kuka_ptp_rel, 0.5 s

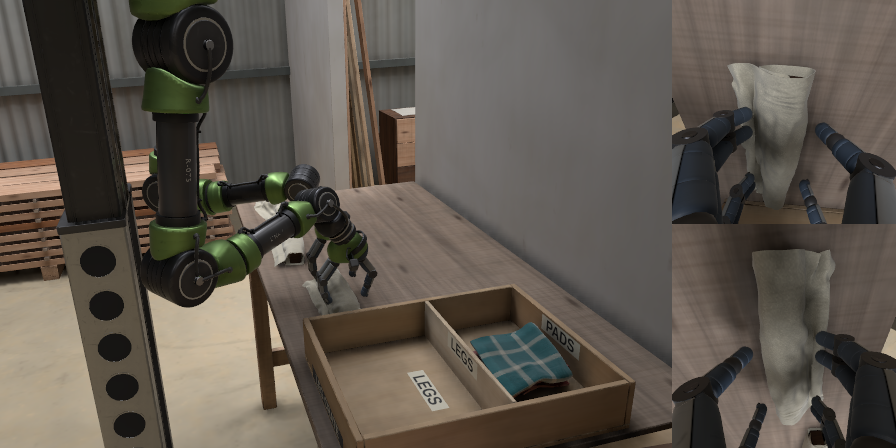R joints -33 -16 116 -17 -66 -142, 376 -43 48, -4 11 -99, -100 1 4, 69, tips 0 -44 145, 12 42 146, -12 42 146. L joints -29 -17 117 -14 -64 -149, 379 69 48, -4 -10 -99, 100 -2 -4, 69, tips 0 44 145, 12 -42 146, -12 -43 147. Torso joints 727. Base. Camera 59 -1263 685, 22 91 -35, 97 -26 -4

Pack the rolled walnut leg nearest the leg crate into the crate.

R: PTP_REL {A1 0.04, A2 0.07, A3 -2.14, A4 -0.53, A5 1.80, A6 1.16}
R: GRIP(69.2)
L: PTP_REL {A1 0.17, A2 0.12, A3 -1.99, A4 -0.12, A5 1.85, A6 0.32}
L: GRIP(69.3)
